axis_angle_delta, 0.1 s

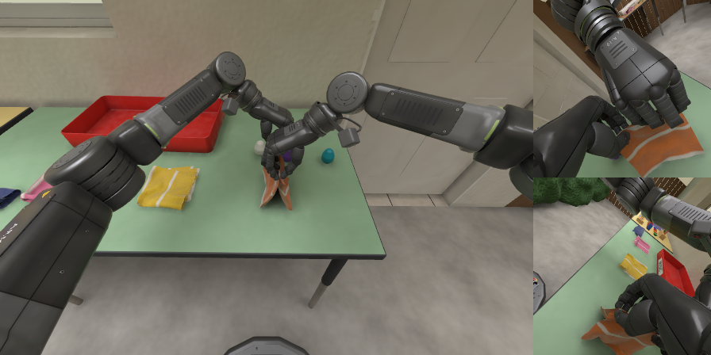R 496 -33 137, -5 7 -100, 1 100 7, 0, tips 16 41 122, 20 56 125, 4 57 124, -13 53 122, -27 56 109. L 591 -33 136, -6 -9 -99, 1 100 -9, 0, tips 16 -42 122, 21 -57 125, 4 -56 125, -13 -53 122, -28 -55 109. Base. Head 0 40. Camera 142 -1 512, 68 0 -74, 0 -100 0

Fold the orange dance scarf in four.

right position: 1.2 -1.4 2.3; rotation: -1.00 0.02 -0.01 2.3; gripper: 0.0; thumb: 0.0 0.7 -0.3; index: 0.0 -0.6 -0.2; middle: 0.0 -0.2 -0.1; ring: 0.0 0.0 0.0; little: 0.0 0.1 0.0
left position: 1.2 -1.4 2.4; rotation: -1.00 -0.09 0.00 2.3; thumb: 0.0 -0.6 -0.2; index: 0.0 0.6 -0.2; middle: 0.0 0.2 -0.1; ring: 0.0 -0.1 0.0; little: 0.0 0.0 0.0
base: 0.0 0.0 0.0
